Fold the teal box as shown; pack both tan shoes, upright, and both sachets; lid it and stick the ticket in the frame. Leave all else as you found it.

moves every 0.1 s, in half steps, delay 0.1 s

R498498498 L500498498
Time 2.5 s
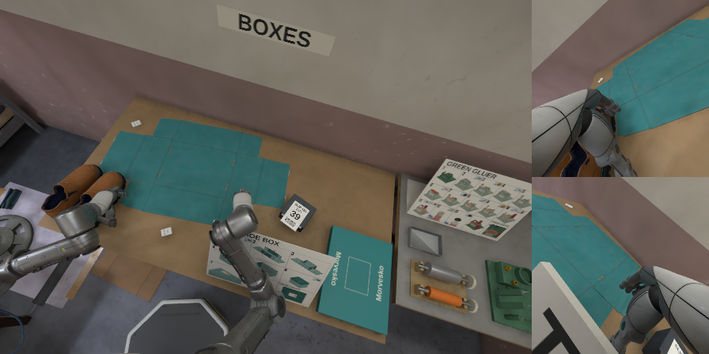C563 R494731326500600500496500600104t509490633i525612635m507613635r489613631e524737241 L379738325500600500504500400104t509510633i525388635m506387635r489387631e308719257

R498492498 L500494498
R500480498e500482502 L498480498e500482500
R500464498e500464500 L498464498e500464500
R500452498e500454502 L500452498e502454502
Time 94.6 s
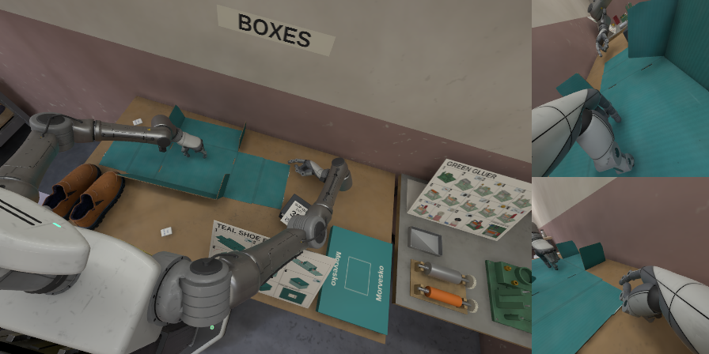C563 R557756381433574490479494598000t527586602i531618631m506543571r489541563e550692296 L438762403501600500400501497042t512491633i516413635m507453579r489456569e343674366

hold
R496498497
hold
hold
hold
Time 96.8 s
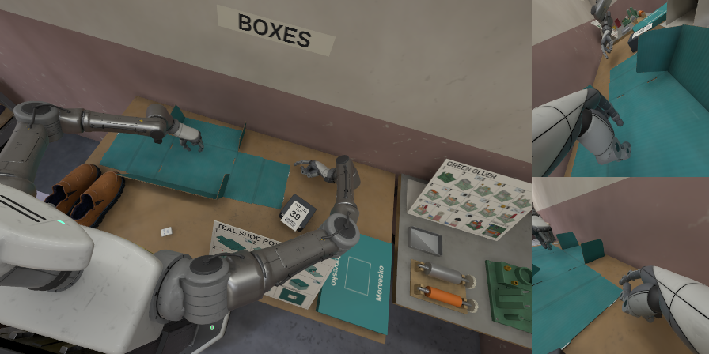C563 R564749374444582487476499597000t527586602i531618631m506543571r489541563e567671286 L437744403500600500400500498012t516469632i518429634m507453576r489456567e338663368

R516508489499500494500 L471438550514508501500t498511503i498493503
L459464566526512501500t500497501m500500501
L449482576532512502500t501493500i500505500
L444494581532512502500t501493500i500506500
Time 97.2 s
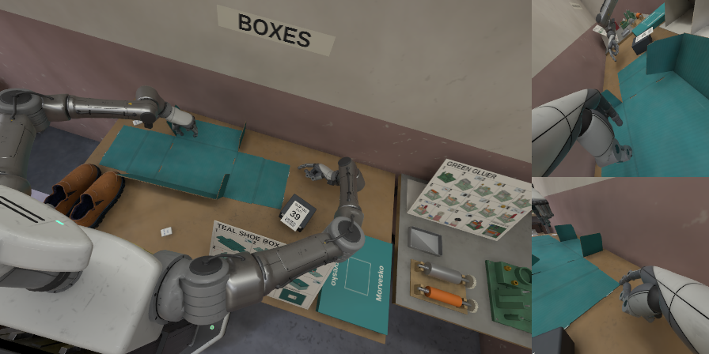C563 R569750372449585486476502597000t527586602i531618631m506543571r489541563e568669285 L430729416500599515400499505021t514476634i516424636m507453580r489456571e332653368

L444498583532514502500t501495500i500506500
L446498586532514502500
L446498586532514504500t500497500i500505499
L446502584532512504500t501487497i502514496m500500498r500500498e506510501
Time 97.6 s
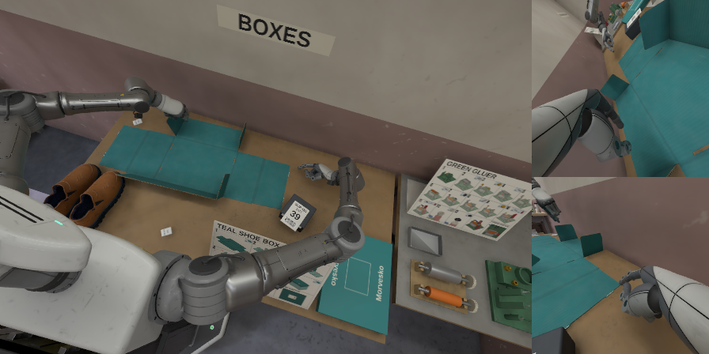C563 R569750371449585486476502597000t527586602i531618631m506543571r489541563e568669285 L420728434501593536401496513013t515470634i516430636m507453580r489456571e330654367

L449506578532512502500t500499500i499500500m500501500r500501500e506516499
L455516569528512501500i500496501m500500501e513528498
L470538541518506501500i499492502m500500501r500500501e518534499
L487556516
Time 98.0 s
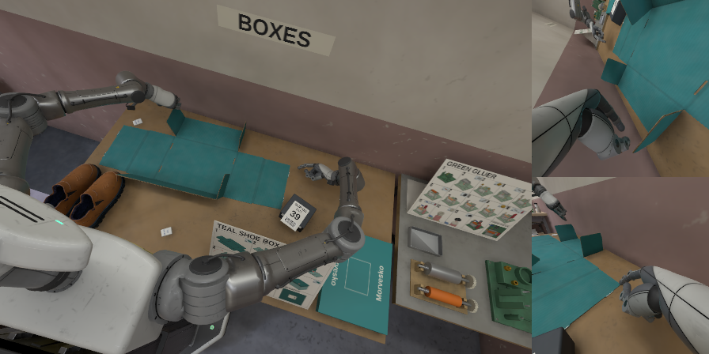C563 R569750371449585486476502597000t527586602i531618631m506543571r489541563e568669284 L409730452504583555403490521006t516466634i517434635m507453580r489457571e331657366

L498564502502500500500
L499560496
L499536496
L499510496
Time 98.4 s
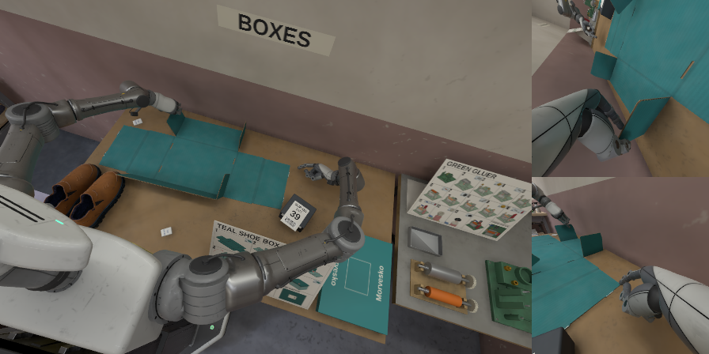C563 R569750371449585486476502597000t527586602i531618631m506543571r489541563e568669285 L408743455504582557403490522010t515469634i517431635m507453580r489457571e335666366

hold
hold
hold
hold
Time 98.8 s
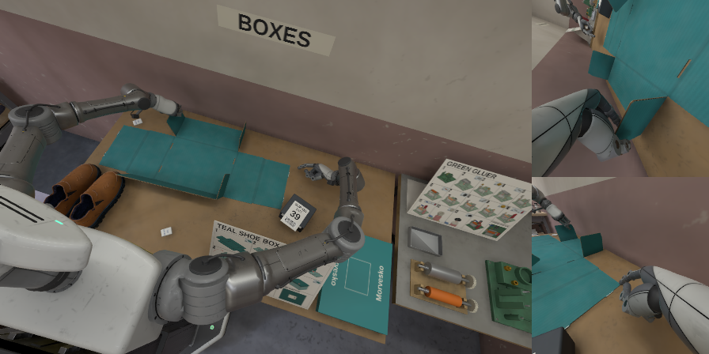C563 R569750371449585486476502597000t527586602i531618631m506543571r489541563e568669285 L408744455504582558403489522011t515469634i517431635m507453580r489457571e335667366

L496498497
L494496497
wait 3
Lt501496500i500503500
Lt501495500i500505500
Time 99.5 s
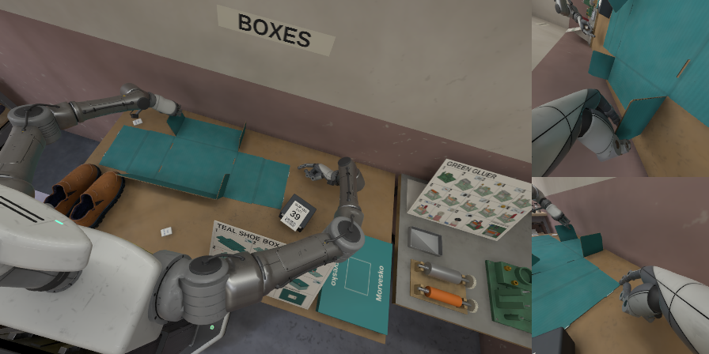C563 R569750371449585486476502597000t527586602i531618631m506543571r489541563e568669285 L407744455504582558403489522011t515469634i517431635m507453580r489457571e335667366

Lt501495500i500505500
Lt501496500i501505500
Lt501496500i501505500
Li501505500
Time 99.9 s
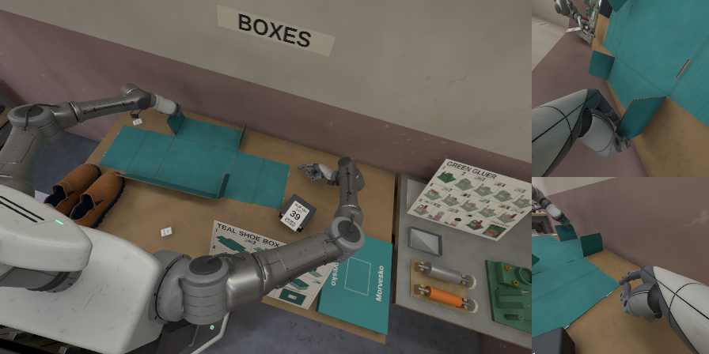C563 R569750371449585486476502597000t527586602i531618631m506543571r489541563e568669285 L407744455504582558403489522003t516463634i517436636m507453580r489457571e335667366

Lt500496500i500505500
Lt500496500i500505500
Li500505499
Lt500496499i501506498
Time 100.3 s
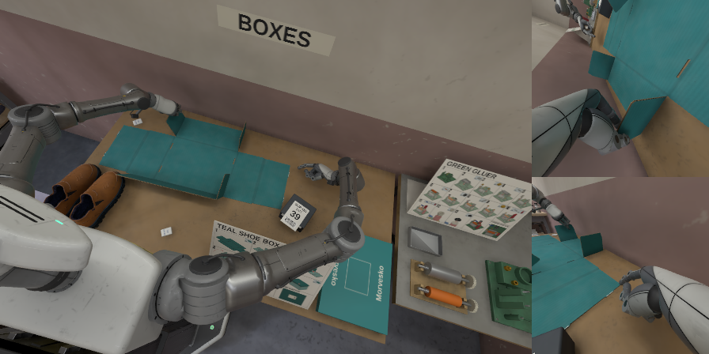C563 R569750371449585486476502597000t527586602i531618631m506543571r489541563e568669285 L407744455504582558403489522000t517460634i517441636m507453580r489457571e335667366

Lt501487495i503514494m500500497r500500498
Lt502477490i504522489r500500497
Lt503475489i505524488m500500496r500500497
Lt503476489i504524488m500500497r500500497
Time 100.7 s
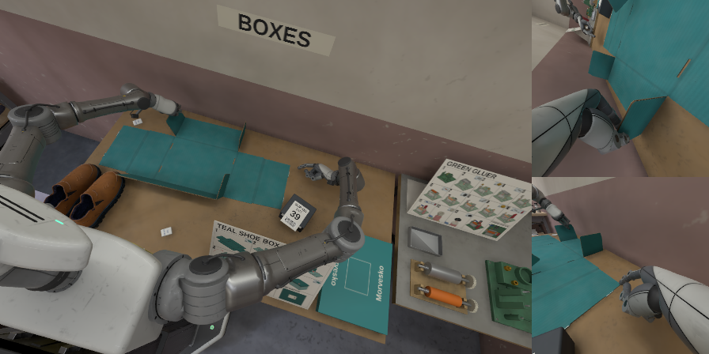C563 R569750371449585486476502597000t527586602i531618631m506543571r489541563e568669285 L407744455504582558403490522000t517458634i519443635m507453578r489456570e335667366

Lt502477490m500500497r500500497
Lt502477490m500500497r500500497
Lt502477490m500500497r500500497
L497490493t502477490m500500497r500499497
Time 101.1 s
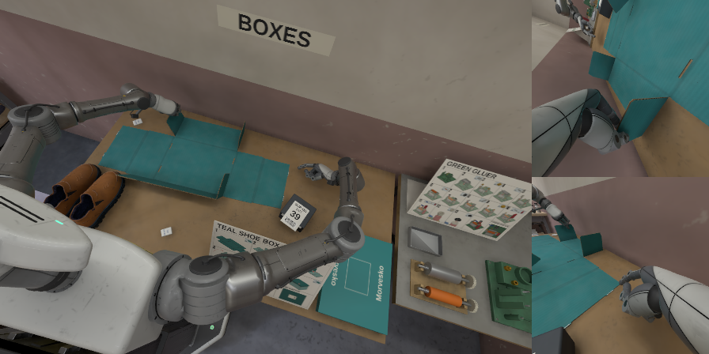C563 R569750371449585486476502597000t527586602i531618631m506543571r489541563e568669285 L407744455504582558403490522000t517457634i518444635m507453574r489456566e335667366

L496476487t502477490m500500497r500499497
L495460481t502477490m500500497r500499497
L492450476t502477490m500500497r500499498
L493448472t502477490m500499498r500499498e470464495
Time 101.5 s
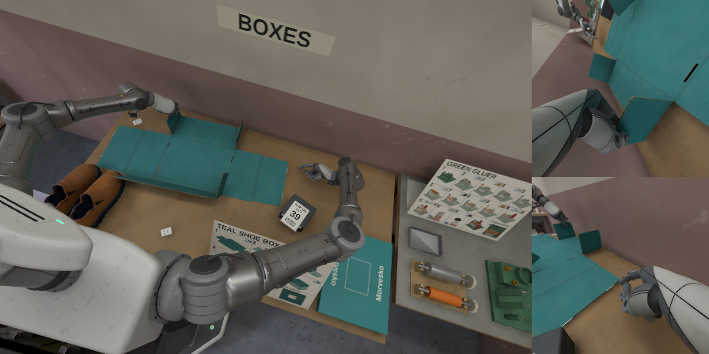C563 R569750372449585486476502597000t527586602i531618631m506543571r489541563e568669285 L407740453504582558403489521000t517457633i518444635m507453571r489455562e331664365

L493450470t502478490m500499498r500498499e472464495
L493454472t502478491e478470496
L493462474t502478491
L495472481t502478491
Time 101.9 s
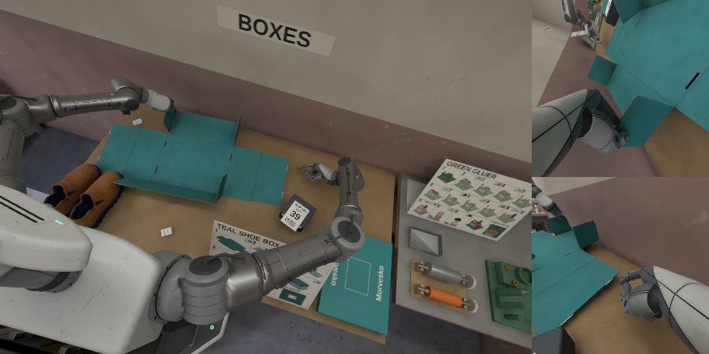C563 R569750371449585486476502597000t527586602i531618631m506543571r489541563e568669285 L406729447504581558403489521000t517457633i518443635m507452568r489453560e324656363

Lt502478491
L499496496t502478490
Lt502478490
Lt502478490
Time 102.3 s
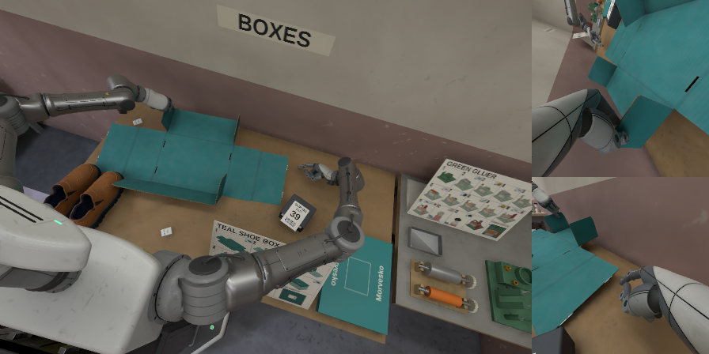C563 R569750371449585486476502597000t527586602i531618631m506543571r489541563e568669285 L405726445504581558403489522000t517457633i518443635m507452568r489453560e321654363

R491502496496502501500 Lt502478491
R481512494485506503500 Lt502478491
R472518495479508504500 Lt502478491
R470520497477508506500 Lt502478490i505524488
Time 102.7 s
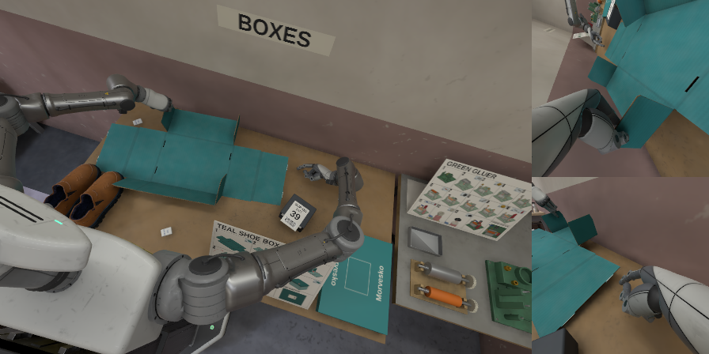C563 R567752371448583483478506597000t527586602i531618631m506543571r489541563e567669285 L405726445504582558403489522000t517457633i518443635m507452568r489453560e321654362

R472528497482508507500 Lt502478490
R478544498493504507500 Lt502478490
R476542500499500506500 Lt502478491
R465524502501500506500 Lt501478491
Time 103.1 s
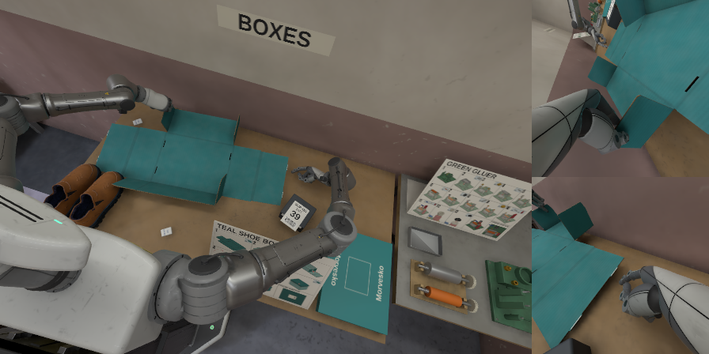C563 R561759370442578475482518597000t527586602i531618631m506543571r489541563e564674290 L405726445504582558403489522000t517456633i518443635m507452568r489453560e321654362

R459506503501500504500 Lt501478491
R457500504502500502500e499500504 Lt501478490
R465498504502500502500 Lt501478490
Lt501478490
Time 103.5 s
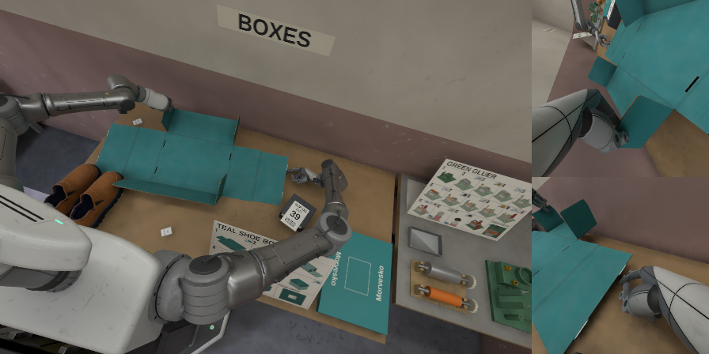C563 R552763372440576476481516597000t527586602i531618631m506543571r489541563e563676290 L405726445504582558403489522000t517457633i518443635m507452568r489453560e321654362

R494498499 L502506502t501478490
L504518511t501478491
L505530517t501478491
Ri500501500 L504538523t501478491
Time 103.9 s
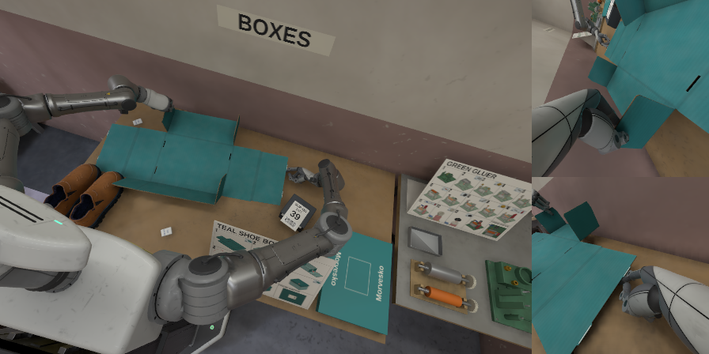C563 R551763372439576476481516597000t527586602i531618631m506543571r489541563e563676290 L406728446504582558403490522000t517456633i518443635m507452568r489453560e323655363

L504544525t501478490
L504548523t501478490
L503546519t501478490
L501538514t501478491
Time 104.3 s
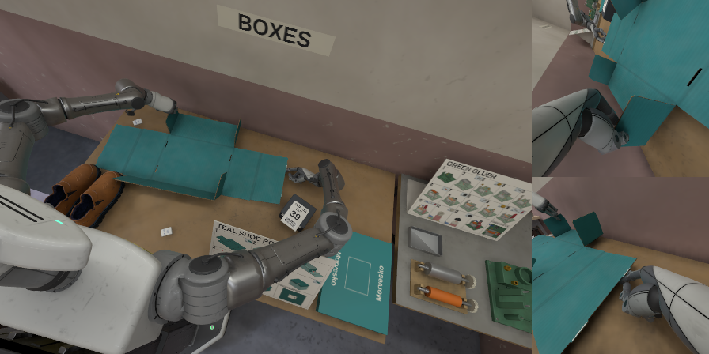C563 R551763372439576476481516597000t527586602i531619631m506543571r489541563e563676290 L407738452504582557403490522000t517457633i518443635m507452568r489453560e330662365

Ri501500500 L501526508t501478491
Lt501478491
Lt501478490
Lt501478490
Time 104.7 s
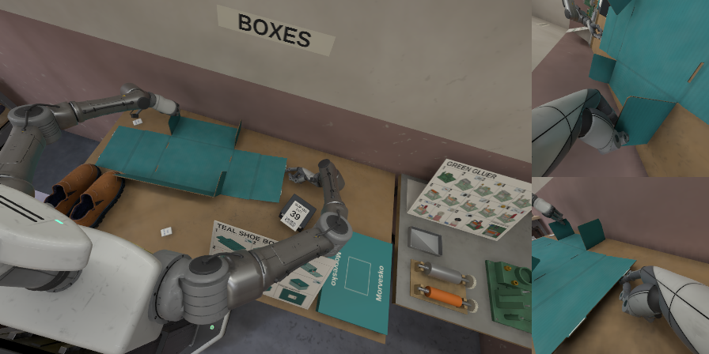C563 R551763372439576476481516597000t527586602i531619631m506543571r489541563e563676290 L407744455504582557403490522000t517457633i518444635m507452568r489453560e335667366

Lt501478490
L498500498t500489496i502513495
Lt500500501i500501500
Ri500499499 Lt500501500i500499500
hold
Lt500500499i500499499
Ri500499500 Li500499500
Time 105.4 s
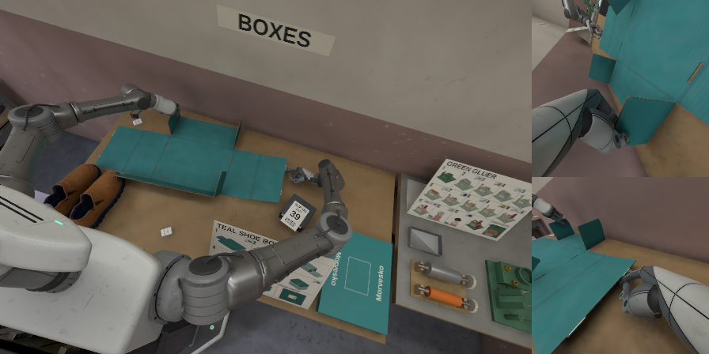C563 R551763372439575476481516597000t527586602i531618631m506543571r489541563e563676290 L407744454504582558403489522000t517459634i518442635m507452568r489453560e335667366

Ri500498501 Lt499504500i499494500m500500501
Lt498510500i498488500m500500502r500502505
Lt498514500i499486500m500501508r500503507
Lt498513500i499487500m500501505r500503507
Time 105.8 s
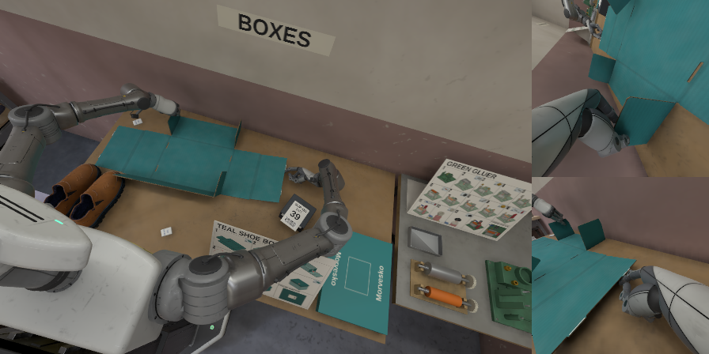C563 R551763372439575476481516597000t527586602i531616631m506543571r489541563e563676290 L407744455504582558403489522002t516463634i517437635m507452569r489454561e335667366

Ri500501500 Lt498512500i500489500m500503505r500501506
Lt498511500i499489500m500502504
Ri500501500 Lt498511500i500489500m500501504r500500503
Ri501502500 Lt498511500i500489500m500498504
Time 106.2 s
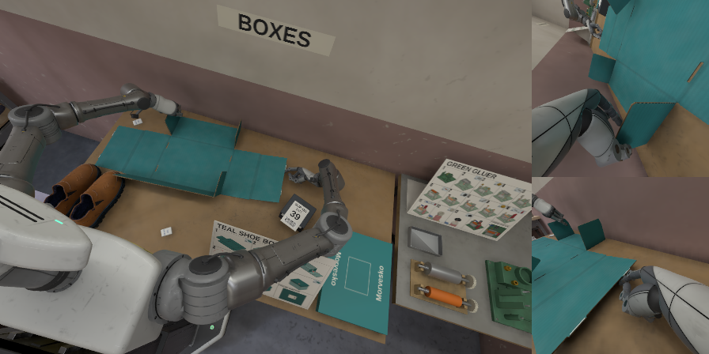C563 R551763372439575476481516597000t527586602i531617631m506543571r489541563e563676290 L407744455504582558403489522024t514478634i516421635m507455576r489456570e335667366

Ri501502500 Lt498509500i500491500
Ri501503499 Lt499505500
hold
hold
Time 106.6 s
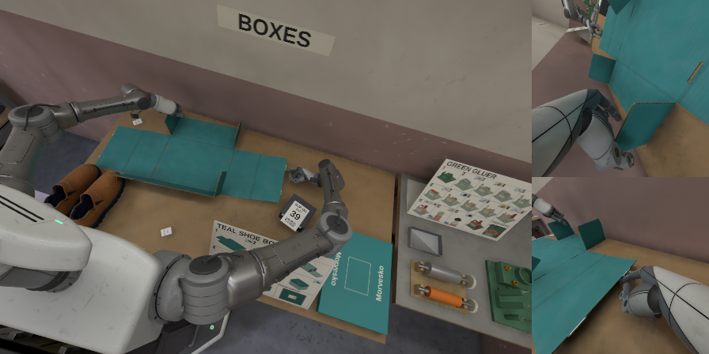C563 R551763372439575476481516597000t527586602i531619631m506543571r489541563e563676290 L407744455504582558403489522042t512490634i516409635m507453580r489457571e335667366

hold
Ri500499500
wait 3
Ri500500501
L499476496e501488504
L498440498e491464506
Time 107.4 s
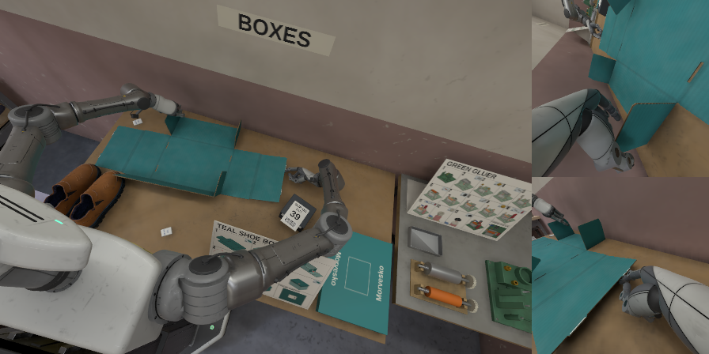C563 R551763372439575476481516597000t527586602i531620631m506543571r489541563e563676290 L407744454504582557403489522043t512490634i516409635m507453580r489457571e335667366

L499418492e482448507
L503416484496498499500
Ri500499500 L514434466488494498500
L529464440476488498500
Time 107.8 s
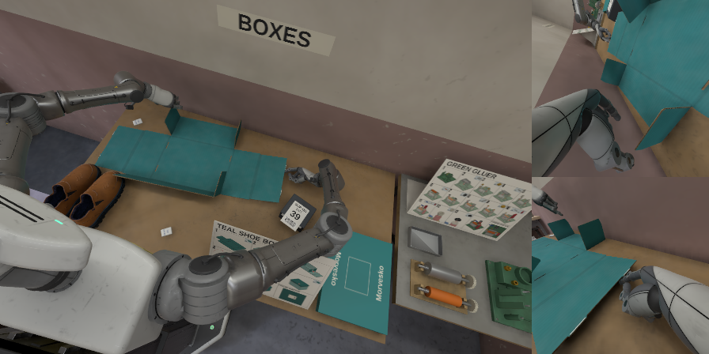C563 R551763372439575476481516597000t527586602i531619632m506543571r489541563e563676290 L408727452504583556403490520043t512490634i516409635m507453580r489457571e330656366

Ri501500499 L538484424468486498500
Ri501501499 L541490418466484498500
L542492414466484496500
L540494414466484496500
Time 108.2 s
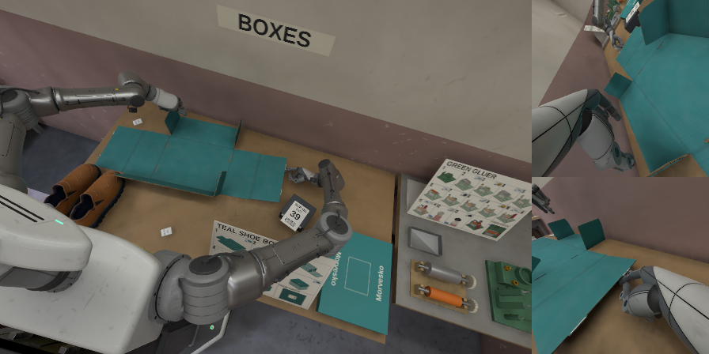C563 R551763372439575476481516597000t527586602i531618631m506543571r489541563e563676290 L417724435500593536401496511043t512490634i516409635m507453580r489457571e329651367

L540494416466484498500e513490506
L541496418466484498500e515490507
L541506422468484496500
L539524432472486497500
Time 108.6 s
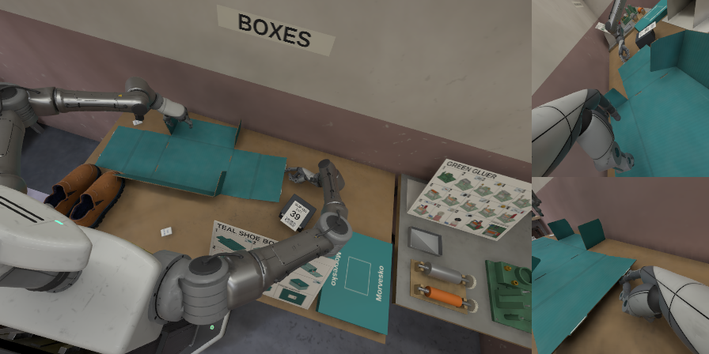C563 R551763372439575476481516597000t527586602i531619631m506543571r489541563e563676290 L426724416499599512400499499043t512490634i516409635m507453580r489457571e330648367

L536548448480490498500
L533576465490496498500
L531594477
L528600483
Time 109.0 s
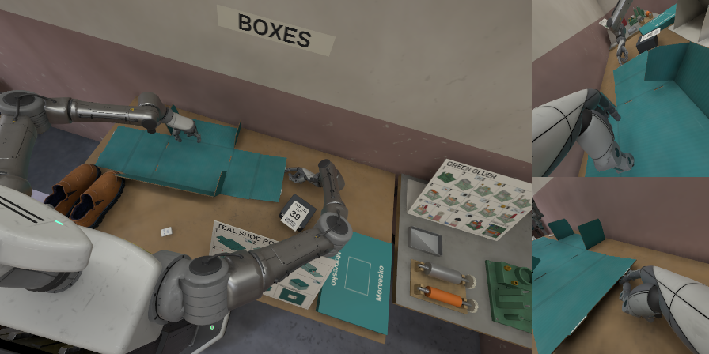C563 R551763372439576476481516597000t527586602i531619631m506543571r489541563e563676290 L435740406499600499400499493043t512490634i516409635m507453580r489457571e337660368

L523592488e543558498
L518582491
L511562496
L503544496
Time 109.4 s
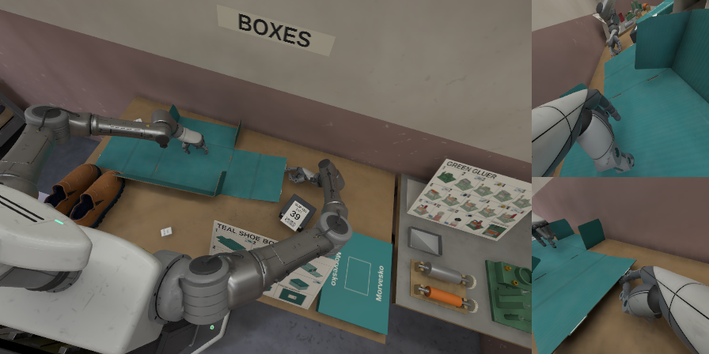C563 R551763372439575476481516597000t527586602i531619631m506543571r489541563e563676290 L440757404500600499400499493043t512490634i516409635m507453580r489457571e343668368

L498532498
Ri499500500 L496530499
L498522498
hold
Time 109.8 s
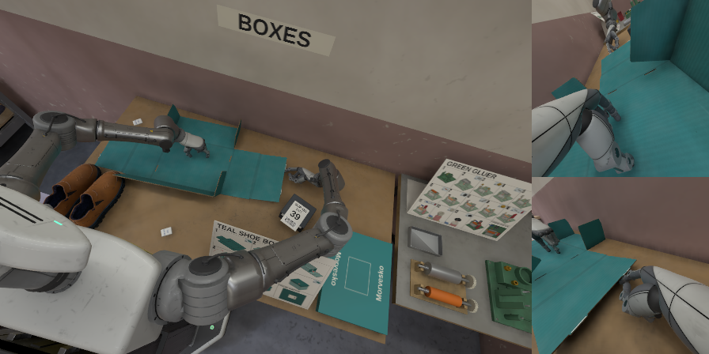C563 R551762372439576476481516597000t527586602i531619631m506543571r489541563e563676290 L440762404501600500400501493043t512491633i516410635m507453580r489457571e345674366

Li500498501
Ri501500501 L494520499t500498501i500497501
hold
Li500495501
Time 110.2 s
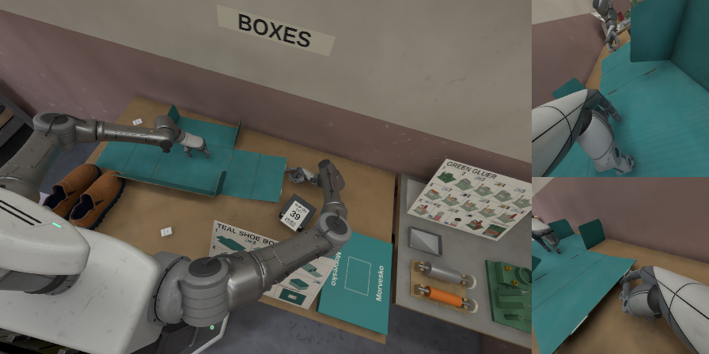C563 R551763372439575476481516597000t527586602i530619631m506543571r489541563e562676290 L441762404501600500400501493043t512491634i516411635m507453580r489457571e346674366

R492492501i501499500 Lt500497500
R481482503500502500500i501498500 Li500495500
R471468505500504500500 Lt500499500i500498500
R466456506i501501499 Lt500494500i500505500m500500499r500500499
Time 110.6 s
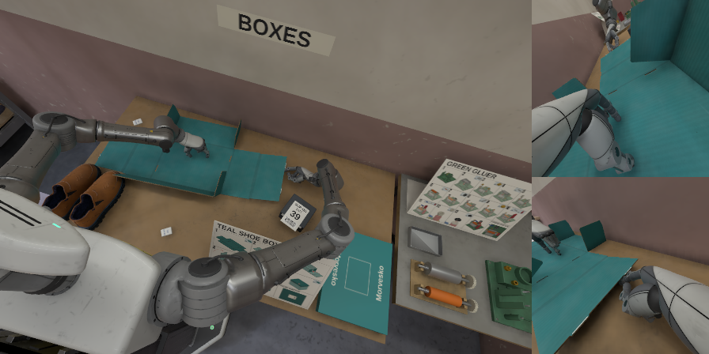C563 R548760372439576477483516597000t527586602i531617632m506543571r489541563e564675289 L441762404501600500400501493043t512491634i516410636m507453580r489457571e345674366

R464446508i501502499 Lt501488500i501511499m500500496r500500497
R458436509i501502499 Lt500490500i500509500
R451428511500500498500 Lt500492500i500506500m500500497r500500497
R441424512499500496500e516436501 Lt500494500i500503500m500500497r500500497
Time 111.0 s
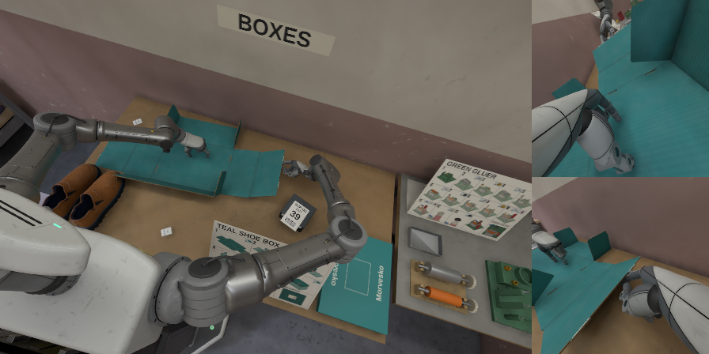C563 R540748374439576477484516597000t527586602i531619631m506543571r489541563e568666285 L441762404501600500400501493043t512491634i516412635m507453576r489457568e346674366

R430422514498498491500i501501500 Lt500496500i500501500m500500497r500500497
R424422515498498491500 Lt500497500i500501500m500500497r500499497
R420424516498500491500 Lt500498500i500500501m500500499r500499499
R418428515498500487500 Lt500499500m500500502r500499501
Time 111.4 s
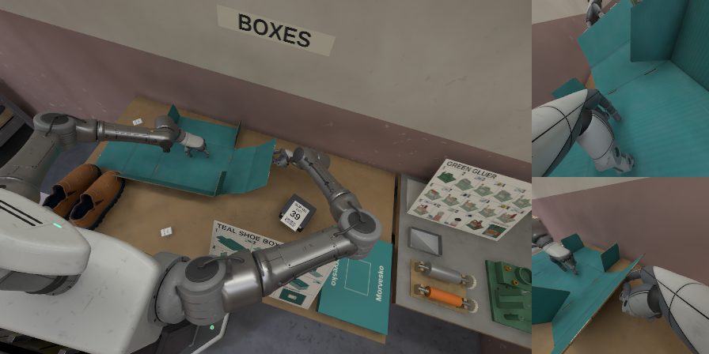C563 R525731376443579476485518597000t527586602i531620631m506543571r489541563e571652285 L441762404501600500400501493042t512491634i516411635m507452573r489456565e346674366

R420434516498498487500 Li500499500r500500502
R422442516498498487500e485452538 Lm500500503r500501503
R428454515496500487500 Lt500500501m500500502
R435466512498500489500 Lm500500502r500500502
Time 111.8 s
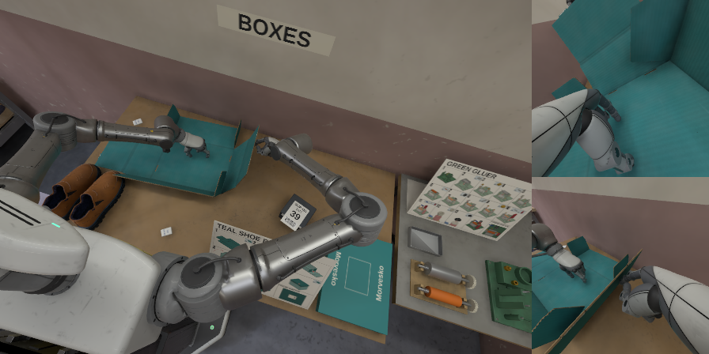C563 R509718380452584475486521597000t527586602i531619631m506543571r489541563e570639291 L441762404501600500400501493042t512491633i516411635m507453576r489456567e346674366

R473486503499500494500 Li500499501m500500502
R527508495i500499500 Lr500500501
R561524489
R563528487 Lt500497500i500502500
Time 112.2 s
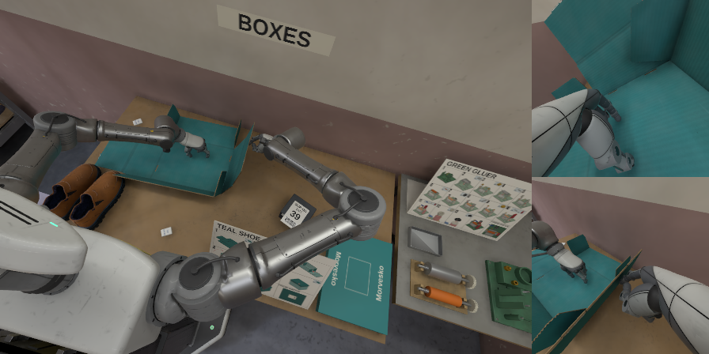C563 R508717379455586474488523597000t527586602i531619631m506543571r489541563e569636294 L441762404500600500400500493042t512490634i517411635m507453578r489456569e346674366

R557528490 Lt500494500i500505500m500500497r500499498
R552528491 Lt500493500i500505500r500500497
R552524491 Lt500494500i500504500m500500497r500500497
R555524490e506508491 Lt500496500i500502500m500500497r500500497
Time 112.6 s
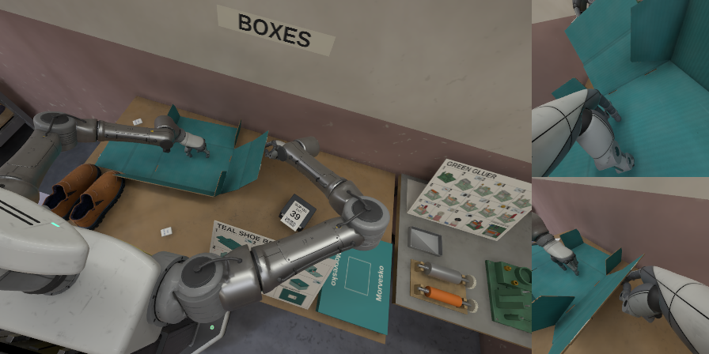C563 R521723377455585474487523597000t527586602i531619631m506543571r489541563e571639289 L441762404500600500400500493042t512490634i516411635m507453575r489456567e346674366

R555522490 Lt500497500i500501500r500499498
R553522489 Lt500498500m500500499r500499500
R553520489 Lt500499500i500500501m500500501r500500501
R553516489498500498500 Lm500500503r500501502
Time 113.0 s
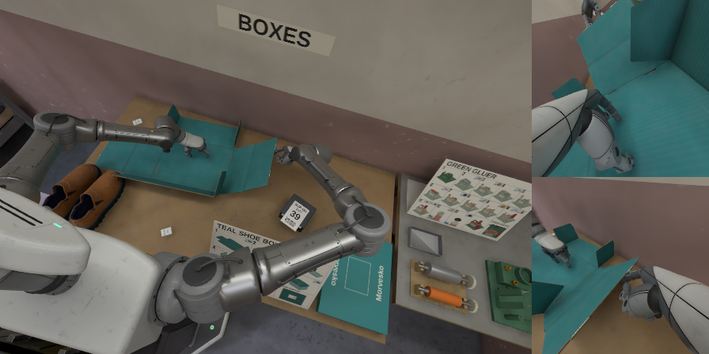C563 R534728375455585474487522597000t527586602i531619631m506543571r489541563e572641285 L441762404500600500400500493042t512490634i516411635m507453573r489455565e346674366

R553516489 Li500499500r500501502
R553516489499500496500 Lm500500503r500500502
R552510491 Lt499500500r500500502
R550500491499498494500 Lr500500502
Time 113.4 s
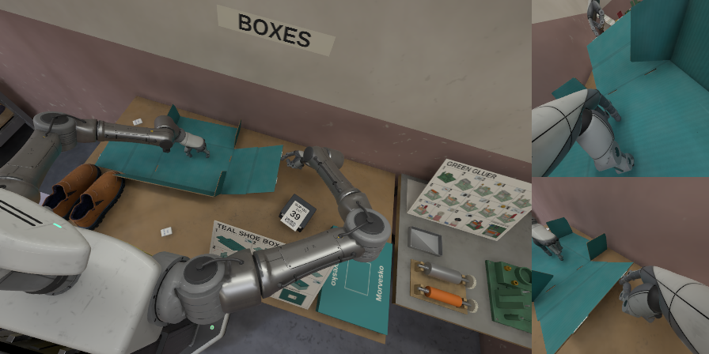C563 R546732372456586473488523596000t527586602i531619631m506543571r489541563e573644283 L441762404500600500400500493042t512490634i517411635m507453576r489456567e346674366

R550492491499500492500e501490496 Lm500500501
R550490491499500492500
R538480493498500491500 Lm500500501r500500501
R515460497496500489500 Li500498501
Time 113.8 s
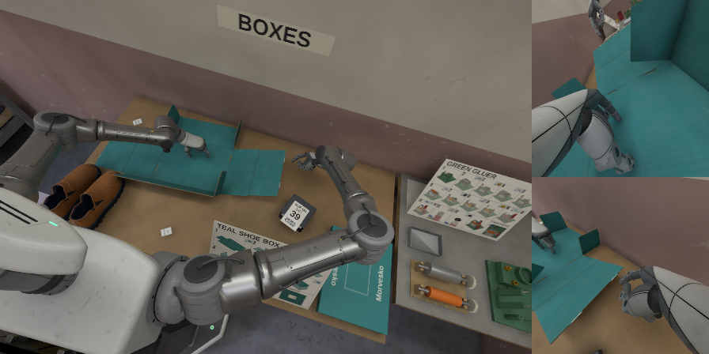C563 R558730370461588473489525596000t527586602i531619631m506543571r489541563e573642281 L441762404500600500400500493043t512491634i517411635m507453578r489456569e346673366

R500440502497500485500
R494436501497500485500
R494452501498500489500
R496478501 Lm500500501
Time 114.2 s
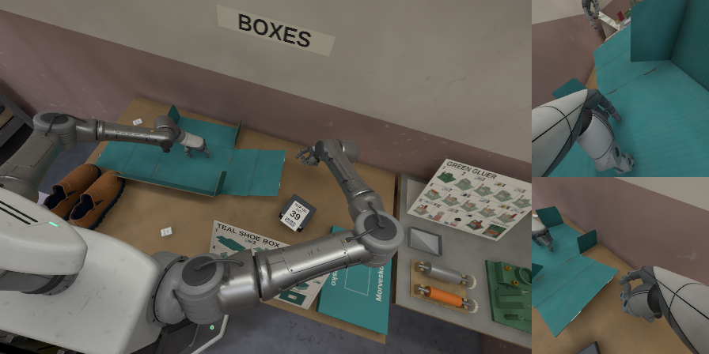C563 R559718370469591471492527596000t527586602i531619631m506543571r489541563e574635279 L441762404501600500400501493042t512490634i517411635m507453578r489456570e346673366

hold
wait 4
R498500502
hold
hold
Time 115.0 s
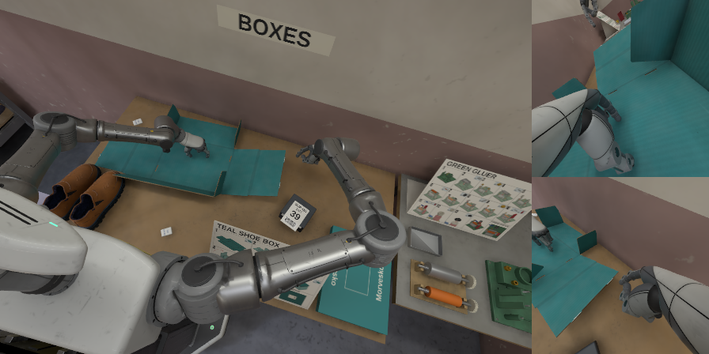C563 R559717370470591471491528596000t527586602i531619631m506543571r489541563e574634278 L441762404501600500400501493042t512491634i517411635m507453579r489456570e346673366

hold
Rt498493509i497499501m500500499
Rt493469527i493497502m500501502r500500501
Rt487440534i489495503m501502506r500501504
Rt484417524i490495503r500502507
Rt488433507i492496501m501503508
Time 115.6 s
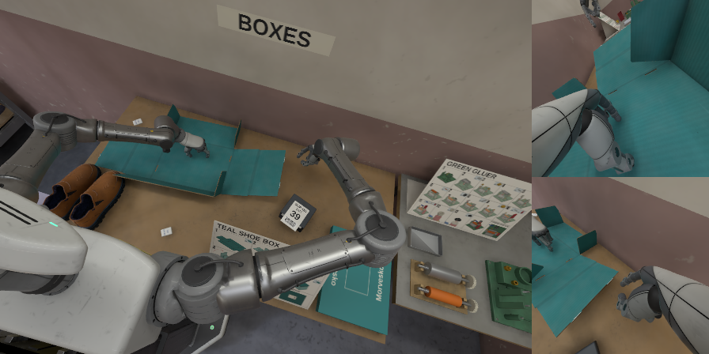C563 R559717370470591471491528596005t521560626i524617633m506544572r489541565e574634278 L441762404501600500400501493042t512491634i517411635m507453579r489456570e346673366

Rt494460498r500502504
Rt498483496
Ri499503499
R495496503500498498500t500502500i499501500 L492518497
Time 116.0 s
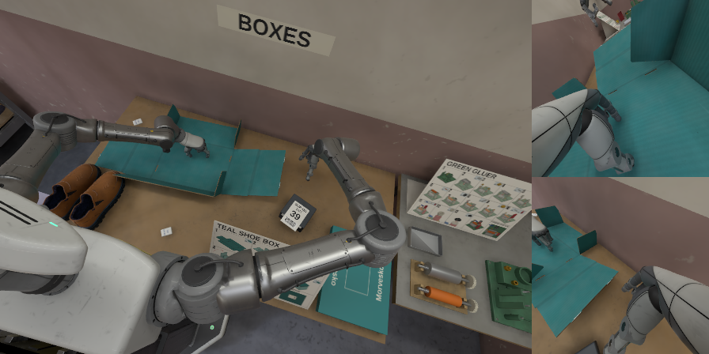C563 R559717370470591471491528596069t509493634i517608635m507547580r489543571e574634278 L441762404501600500400501493042t512491634i517411635m507453579r489456570e346673366

R483482515505492497500t501507501i500497500 L492504497
R469470527509484494500t502510501i500492501 L490488498
R455480536512478490500t502511500i500490500 L474480499
R446496541517474487500t502511500i500490500 L457478502t500499500i500499500m500500501r500501502
